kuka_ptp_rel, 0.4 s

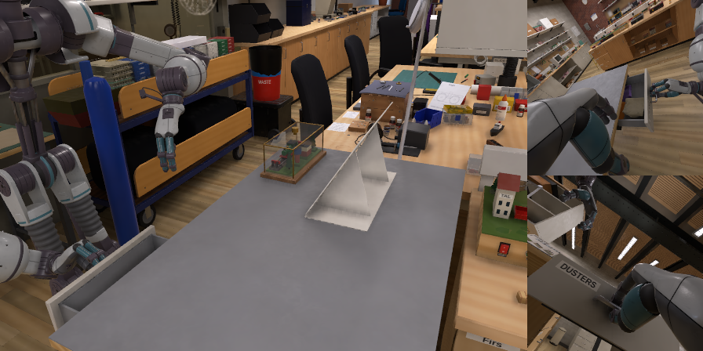R joints 23 46 -91 94 -92 -93 132, 438 -213 767, 96 -1 -29, 29 0 96, 0, tips 20 49 152, 30 60 151, 6 60 151. L joints 57 54 -66 128 61 -60 10, 484 77 1006, 0 0 -100, -51 86 0, 80, tips 21 -8 153, 30 -108 155, 6 -108 154. Torso joints 567. Base. Camera 1278 -838 1506, -41 80 -44, 90 44 -3

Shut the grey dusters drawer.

R: PTP_REL {A1 1.90, A2 -1.52, A3 1.75, A4 -3.16, A5 0.93, A6 2.27, A7 1.62}
L: PTP_REL {A1 0.01, A2 -0.05, A3 -0.01, A4 -0.08, A5 0.03, A6 -0.01, A7 -0.03}
L: GRIP(79.9)
